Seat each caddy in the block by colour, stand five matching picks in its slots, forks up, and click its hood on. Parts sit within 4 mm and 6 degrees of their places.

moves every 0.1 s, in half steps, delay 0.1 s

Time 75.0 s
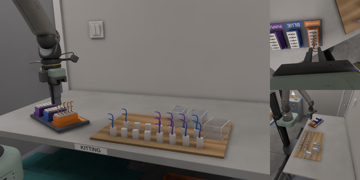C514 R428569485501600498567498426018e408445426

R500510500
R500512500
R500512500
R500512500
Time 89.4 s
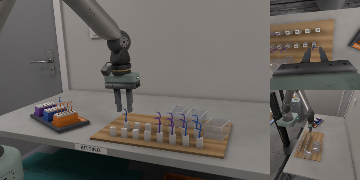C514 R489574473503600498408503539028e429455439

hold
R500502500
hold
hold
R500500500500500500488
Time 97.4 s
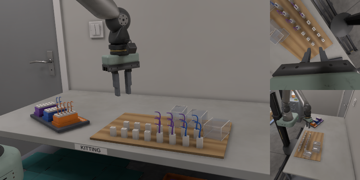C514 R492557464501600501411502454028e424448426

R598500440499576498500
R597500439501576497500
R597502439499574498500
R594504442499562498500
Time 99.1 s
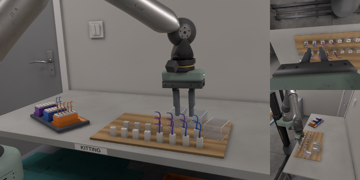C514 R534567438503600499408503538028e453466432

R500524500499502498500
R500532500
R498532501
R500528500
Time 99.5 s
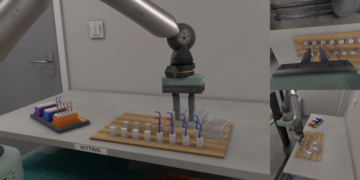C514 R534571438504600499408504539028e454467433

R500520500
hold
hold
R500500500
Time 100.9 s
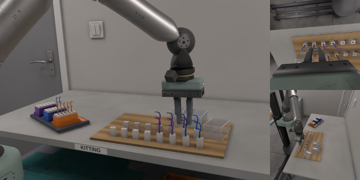C514 R534572438504600499408504539019e454467433

R476408515501486502500e455460480
R454412527501472502500
R432434541501452502500
R413460554499434503500
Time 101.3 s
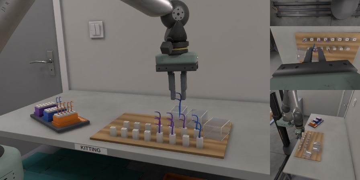C514 R529553441503600499404504529019e444459429

R404480559499426503500
R400492560501426502500
R400500560501426502500
R400502560499426503500
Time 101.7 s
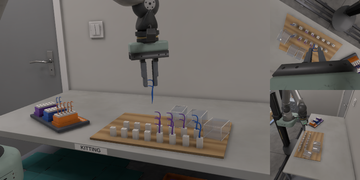C514 R508547454503600501403503476019e429450425

R398500561499426503500
R398500561499426503500
R400500558499426503500
R400500560499426503500
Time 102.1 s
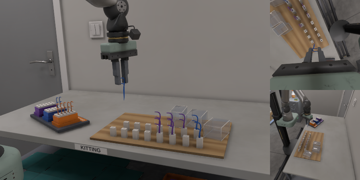C514 R486547467501600501432501427019e418446422

R400500560498426501500
R400500560498426501500
R400500558499428503500
R400500560499428503500
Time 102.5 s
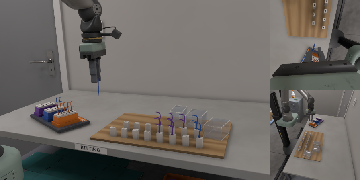C514 R463547480501600500482500402019e411444421

R400500560498426501500
R402500560498426501500
R400502560500430500500
R404506559500436500500
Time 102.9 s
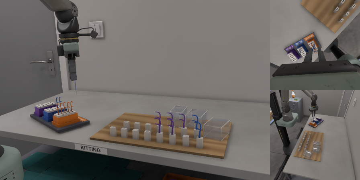C514 R441547493501600498538498408019e407444422

R412514552500458500500
R426524543500482500500
R453540529500494500500
R477550514
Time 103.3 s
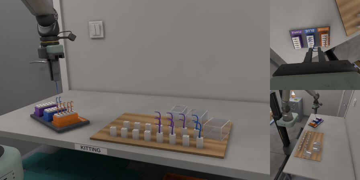C514 R422551504502600498566498425019e406445429

R493548505e517510526
R498536501
R502522499
R500512500
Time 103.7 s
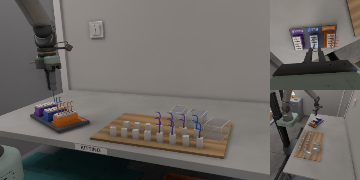C514 R419560506502600498567498426019e409448435

R500506500
R500504500
hold
hold
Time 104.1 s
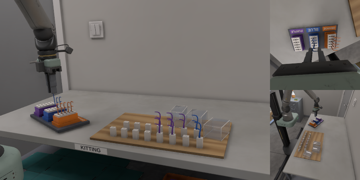C514 R419562506502600499567498425019e409448436

hold
R500502500
R499506498501500502500
R497510499
R499512498
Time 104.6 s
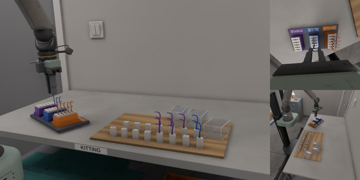C514 R419563506501600499567499425019e409448436

R500512500
R500510500
R500510500
R500512500
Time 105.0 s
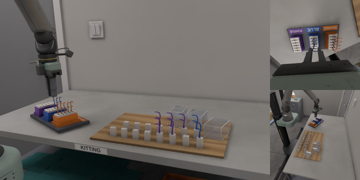C514 R418566506501600499567499425019e410449437

R500512500
R500510500
R500510500
R500512500
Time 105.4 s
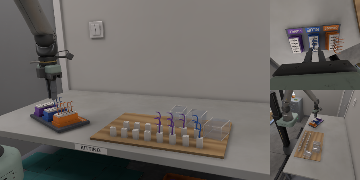C514 R418568506501600499567499425019e410449439

R500512500
R500512500
R500512500
R500510500
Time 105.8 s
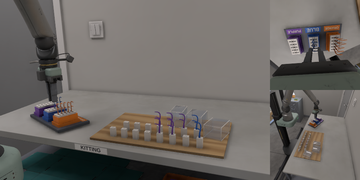C514 R418571506501600499567499425019e411450440

R499510498
hold
hold
hold
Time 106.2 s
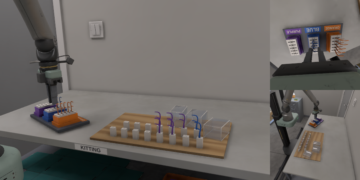C514 R418572505501600499567499425019e411451441

R500500500500500500510
hold
hold
hold
R500492500
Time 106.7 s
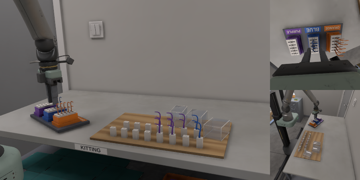C514 R418572505501600499567499425029e411451441

R502476499
R506456498
R511442496
R533442486500512500500
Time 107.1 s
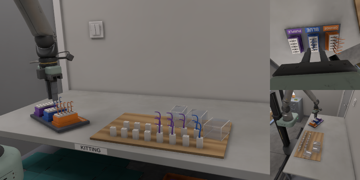C514 R419567505501600499567499425029e410449438

R564456471500532500500
R588472461501550502500
R601488454501566502500
R606498452500574500500
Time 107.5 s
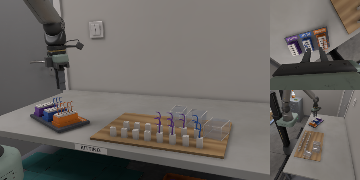C514 R432557500500600499549499413029e410446430

R608500452500576500500
R608500452500576500500
R608500452500576500500
R608500452501576497500
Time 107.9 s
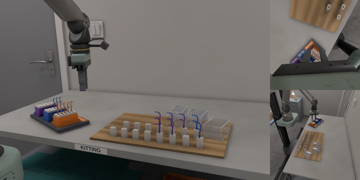C514 R455557489499600500493500400029e414446428

R608500452501576497500
R608502452499574498500
R608502452499574498500
R608500452501576497500e548518509
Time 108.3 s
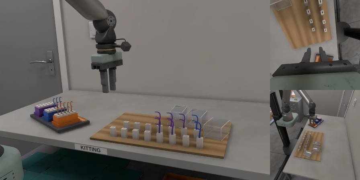C514 R479557479500600500439500421029e422449430

R608500452501576497500
R608502452501576497500
R608500452499576498500
R607500450499576498500
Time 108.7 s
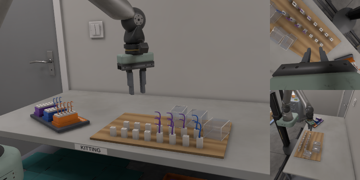C514 R504557468501600501405501468029e432454433

R608502452499574498500
R606502452499566496500
R604504453499554496500
R590514460499536498500
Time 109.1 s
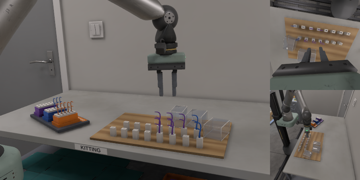C514 R528557458502600499403502523029e446463437

R572526469499516498500
R548534479
R524536490
R508530497
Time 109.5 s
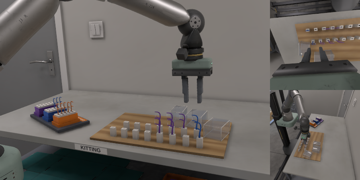C514 R544562450502600498408503539029e458473438

R500520500
R500510500502500499500
R500506500
hold
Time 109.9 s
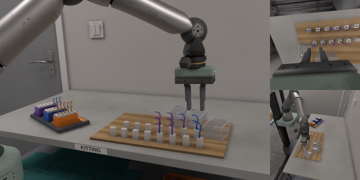C514 R545567450503600499408503539029e460475438

hold
hold
R498512501
R498524501
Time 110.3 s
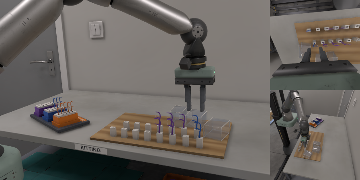C514 R545568450503600499408503539029e460475438

R498532501
R500532500
R500526500
R500518500
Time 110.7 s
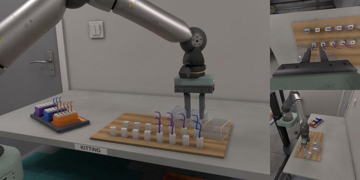C514 R544574450503600499408503539029e461477439

R499508498
hold
hold
hold
R500500500500500500488
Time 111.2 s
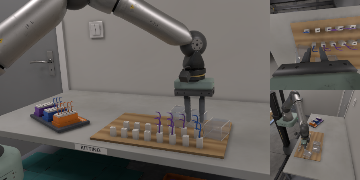C514 R544576450503600499408503539029e462478439

hold
hold
hold
R500492500
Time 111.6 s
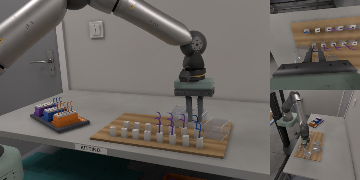C514 R544576450503600499408503539019e462478439

R500476500e495490491
R500452500e487480488
R498426501
R484410508500494500500
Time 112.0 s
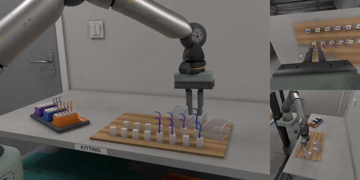C514 R544569450503600499408503539019e460476438

R464408517500484500500
R440422527499466503500
R418446537499446503500
R403470543501432502500
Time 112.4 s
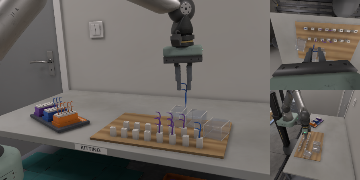C514 R534550454503600499402503520019e450466436

R395488545501428502500
R393498546499428503500
R393500546499428503500
R393500546499430503500
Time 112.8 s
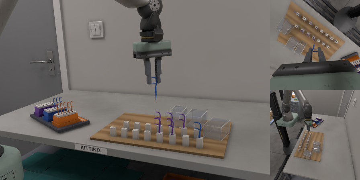C514 R511548464502600500406502466019e435455432

R393500546499430503500
R393500546499428503500
R392500544499430503500
R395500545499430503500
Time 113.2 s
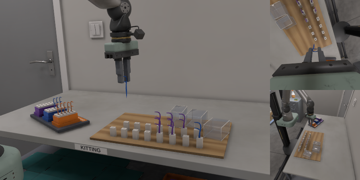C514 R487548474501600500437501422019e423448427

R394500548499430503500
R395500545499430503500
R394500543499428503500
R393500546498428501500
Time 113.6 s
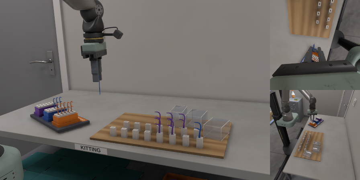C514 R464548484500600499487499401019e414445424

R395498545500430500500
R395500545501430502500
R395500545498430501500
R395504545498438501500
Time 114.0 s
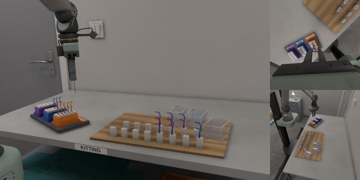C514 R440548494501600499541499409019e407444423

R401508543500454500500
R415520536500472500500
R436534529
R462544518501498502500
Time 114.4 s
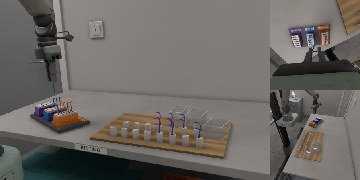C514 R419551502502600498567498426019e405444426

R486546507e517510526
R496542501
R502532499500500500500
R499520498
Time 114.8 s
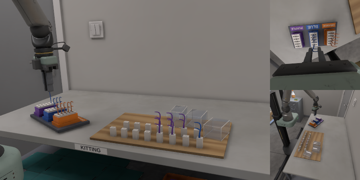C514 R416561504501600498567498426019e407447433

R500510500
R502504499
hold
hold
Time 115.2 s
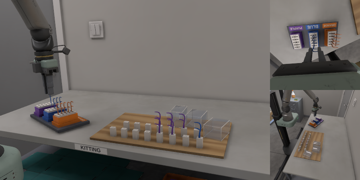C514 R416563504501600498567498426019e408447434

R500500500
hold
R500502500
R498506501
R499510503
R501512502
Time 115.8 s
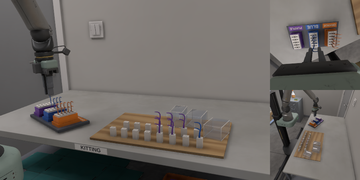C514 R416563504501600498567498426019e408447435

R500512500
R499512498
R499510498
R502510499
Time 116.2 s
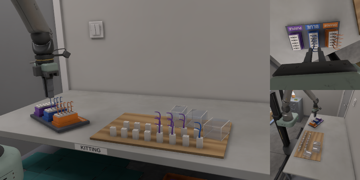C514 R416566504501600498567498426019e409448436

R500512500
R500512500
R500512500
R500510500
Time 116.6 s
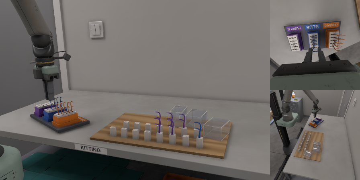C514 R416569503501600498567498426019e409449438

R500510500
R500510500
R500512500
R500512500
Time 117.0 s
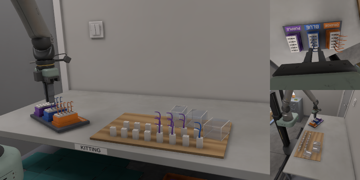C514 R416571504501600498567498426019e410449439

R500510500
R500506500
hold
hold
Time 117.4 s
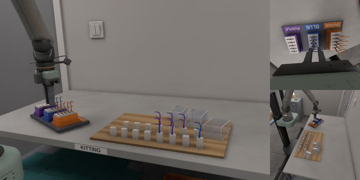C514 R416573504501600498567498426019e410450441

R500500500499500498510
hold
R500500500500500500500
hold
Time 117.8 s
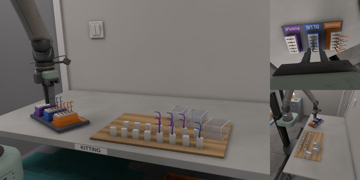C514 R416573504502600498567497426029e410450441

R500498500
R500484500
R502468499
R507452495
